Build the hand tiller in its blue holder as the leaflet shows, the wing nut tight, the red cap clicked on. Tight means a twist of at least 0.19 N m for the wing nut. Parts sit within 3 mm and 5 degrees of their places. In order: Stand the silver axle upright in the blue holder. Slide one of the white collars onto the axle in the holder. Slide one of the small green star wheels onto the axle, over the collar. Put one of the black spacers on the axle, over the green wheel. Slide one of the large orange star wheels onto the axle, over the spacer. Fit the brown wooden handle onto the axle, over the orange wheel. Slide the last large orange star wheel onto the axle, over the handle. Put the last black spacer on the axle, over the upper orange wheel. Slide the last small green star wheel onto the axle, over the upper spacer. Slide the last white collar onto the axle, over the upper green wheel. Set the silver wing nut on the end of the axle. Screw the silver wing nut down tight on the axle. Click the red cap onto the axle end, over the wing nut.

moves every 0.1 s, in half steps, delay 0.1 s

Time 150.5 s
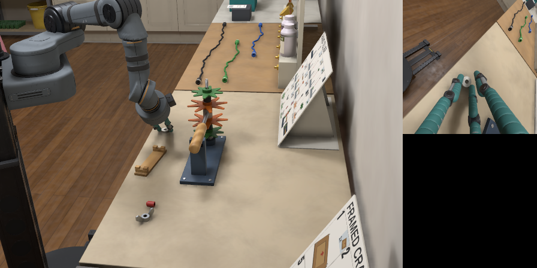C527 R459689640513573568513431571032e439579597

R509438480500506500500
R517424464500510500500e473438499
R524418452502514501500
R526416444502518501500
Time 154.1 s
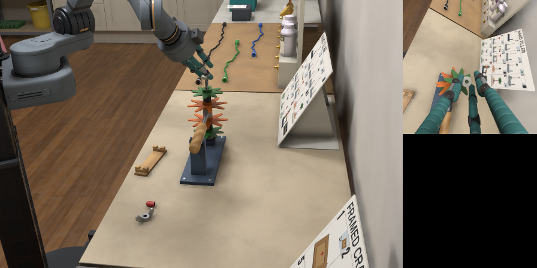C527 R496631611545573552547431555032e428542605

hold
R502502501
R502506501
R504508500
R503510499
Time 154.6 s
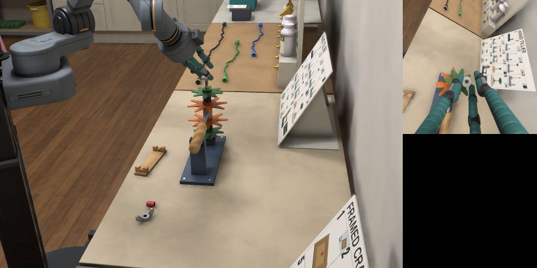C527 R496631612545572552547431555032e429542605

R500512500
R497510501
hold
hold
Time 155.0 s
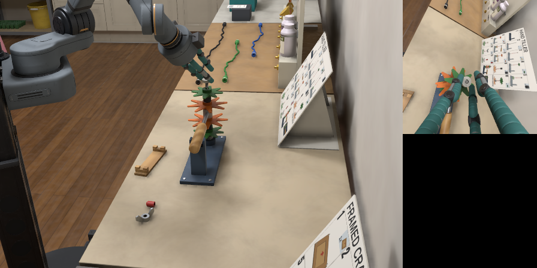C527 R496633612545572552547431555032e430543604

hold
R500508500
R500514500
R500522500
R500524500
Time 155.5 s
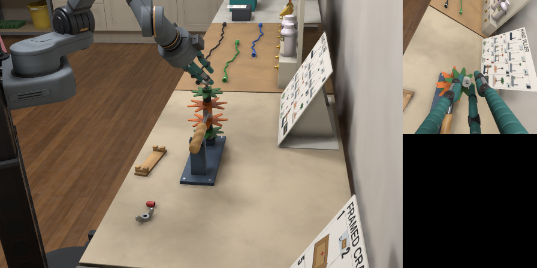C527 R497635612545572552547431555032e430544604

R500518500
R500510500500500500517
hold
R501502498
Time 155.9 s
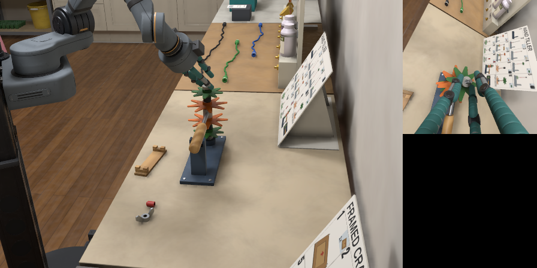C527 R496639612545572553547431555035e431546602

hold
hold
hold
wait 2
R497496496497498501500
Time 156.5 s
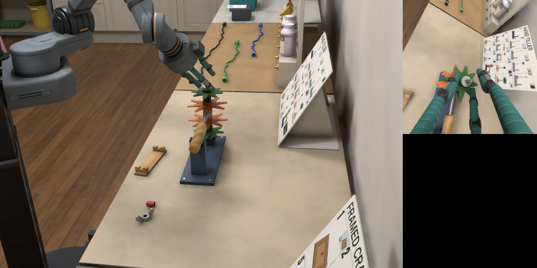C527 R497639611545572552547431555049e431546602

R494490490497496501500
R486488472494490499500
R476490453491482500500
R468492437488478501500e498502470
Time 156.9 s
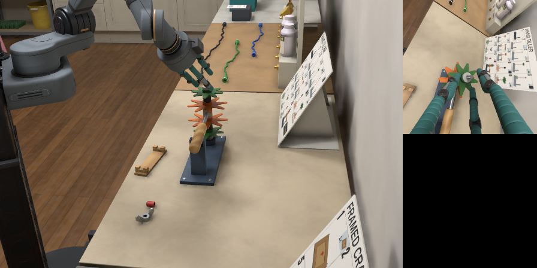C527 R494637607542574552544433560049e431545601

R464496428484474500500e499506468
R460500426484472500500
R463506425484472500487
R463520425484470500500
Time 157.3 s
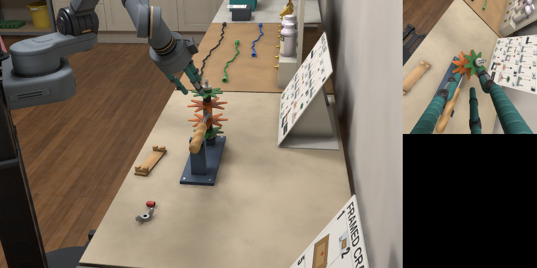C527 R486636592532580550531441575049e431546594

R464532428482470499500
R462540427481470501500
R462546427481470501500
R465548426482470499500
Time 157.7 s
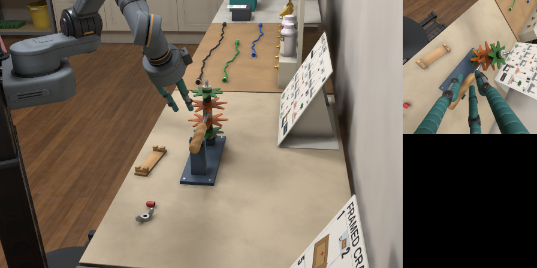C527 R479643576521587545513452587036e433549585

R465548426480468498500
R463548425479468500500
R462548427479470500500
R463548425479470500500
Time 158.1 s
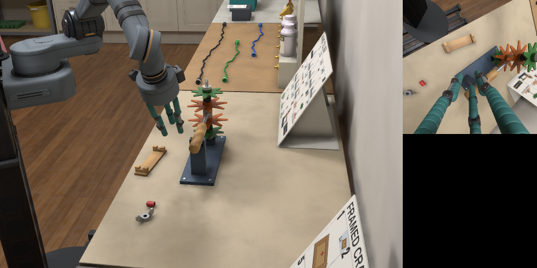C527 R471654560512592537491464593036e435554576

R465546426479470500500
R465546426479470500500
R465548426480470498500
R463548425480470498500
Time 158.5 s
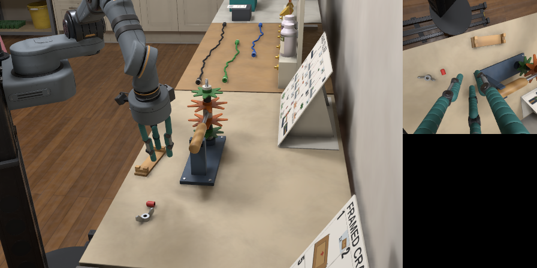C527 R463664544505597525469478593036e435560569

R464546424479470500500
R464546424479470500500e493536480
R466546427479470500500e491534479
R466546432479470500500
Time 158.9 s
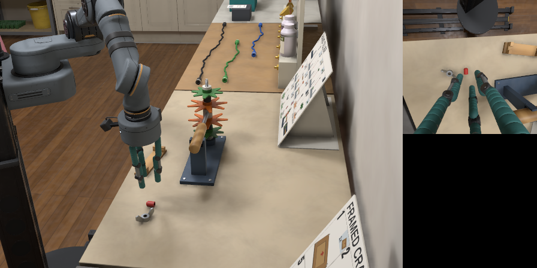C527 R456674528501599513449490585036e434567562

R469542435482472499500
R476530448487480500500
R484520466489488499500
R494510486494494499500
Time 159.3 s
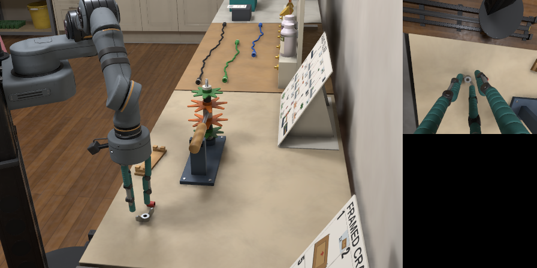C527 R450682515500600502434499576036e432572557

hold
R500498500
hold
hold
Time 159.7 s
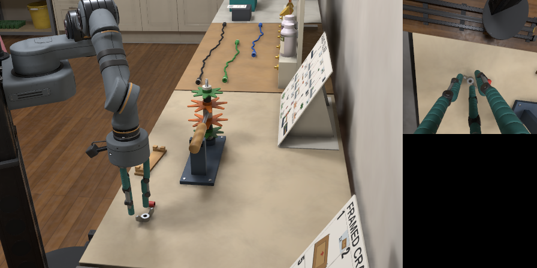C527 R449683514500600500433500574036e431573557

R500500500
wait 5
R506504501
R513508500500498500500
R521516500
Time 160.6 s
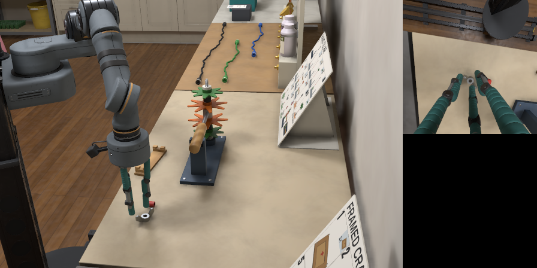C527 R450683514500600500433500574036e431573557

R525520500499498502500
R520524502500498500500
R511524501500498500500
R503524499
